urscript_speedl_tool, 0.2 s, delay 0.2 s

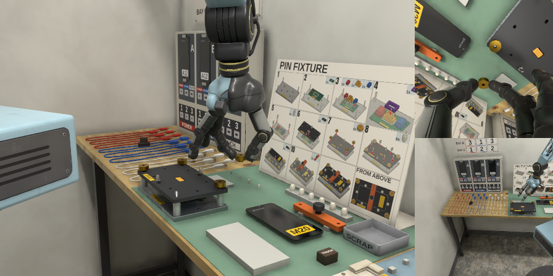R 71 236 857, 10 97 21, -91 0 42, 19, tips 0 -23 176, 30 100 174, 0 19 177, -30 99 174. Base. Camera 350, 0 23 97, 100 0 0

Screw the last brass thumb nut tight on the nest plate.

speedl(in_tool([0.191, 0.114, -0.041, -0.02, 0.03, -0.03]), a=5)
rq_move(248)
set_thumb([0.000, -0.010, 0.003])
set_index([0.000, 0.025, -0.011])
set_middle([0.000, 0.018, 0.006])
set_ring([0.000, 0.027, -0.012])
set_base([0.000, 0.000, 0.00])
